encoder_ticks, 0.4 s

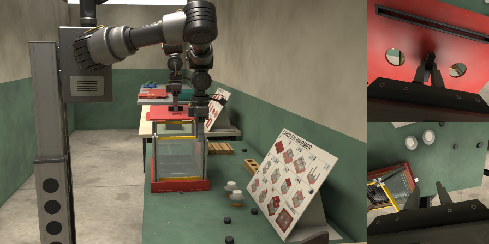R joints 107 34 -123 122 -63 1 -1, 445 -251 263, 0 0 -100, -11 -99 0, 41. L joints 109 14 -111 122 -67 8 10, 420 105 314, 0 1 -100, -11 -99 -1, 16. Torso joints 827. Base. Camera 130 -1442 566, 20 96 -20, 98 -21 0
3270,2440,648,3431,1331,2057,2041,41,3293,2208,788,3434,1284,2140,2156,16,827,0,0,2048

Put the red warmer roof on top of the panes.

3271,2439,648,3432,1330,2057,2043,41,3250,2107,789,3373,1295,2112,2196,1,827,0,0,2048
